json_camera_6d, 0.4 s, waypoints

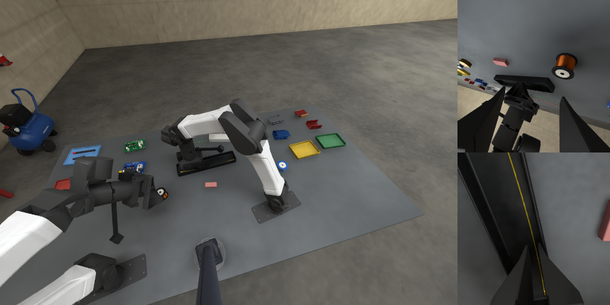R -120 60 749, 0 62 78, 27 76 -60, 14. L -263 154 552, 43 3 90, -89 -15 43, 75. Camera 640, 0 -63 -78
{"right": {"position": [-0.120, 0.060, 0.749], "rotation": [0.963, -0.209, 0.171, 0.270, 0.756, -0.596], "gripper": 0.014}, "left": {"position": [-0.263, 0.154, 0.552], "rotation": [-0.149, 0.988, 0.034, -0.889, -0.149, 0.433], "gripper": 0.075}}

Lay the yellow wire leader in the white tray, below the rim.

{"right": {"position": [-0.121, 0.064, 0.753], "rotation": [0.963, -0.209, 0.169, 0.269, 0.757, -0.595], "gripper": 0.014}, "left": {"position": [-0.263, 0.154, 0.552], "rotation": [-0.149, 0.988, 0.034, -0.889, -0.149, 0.433], "gripper": 0.075}}
